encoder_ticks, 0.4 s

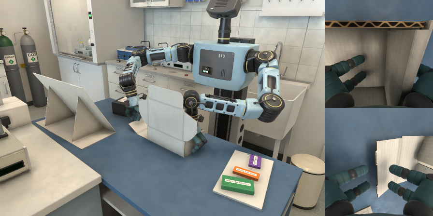R joints 77 60 -90 100 98 -67 -54, 473 -213 905, 0 34 -94, 1 94 34, 34, tips 19 -25 109, 19 25 109, -19 25 110, -19 -25 110. L joints 56 28 -65 93 59 -99 -36, 480 116 884, 0 4 -100, 2 100 4, 50, tips 19 33 116, 19 -33 116, -19 -33 116, -19 33 116. Torso joints 720. Base. Camera 1176 582 1407, -69 -62 -38, -67 74 1
2922,2734,1019,3184,3160,1287,1436,34,19,-25,109,19,25,109,-19,25,110,-19,-25,110,2688,2372,1308,3103,2723,918,1643,50,19,33,116,19,-33,116,-19,-33,116,-19,33,116,720,0,0,2048

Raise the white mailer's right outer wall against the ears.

2895,2707,1010,3160,3143,1316,1435,34,19,-25,109,19,25,110,-19,25,110,-19,-25,110,2687,2363,1298,3092,2714,919,1645,56,19,33,116,19,-44,119,-19,-39,118,-19,33,116,720,0,0,2048
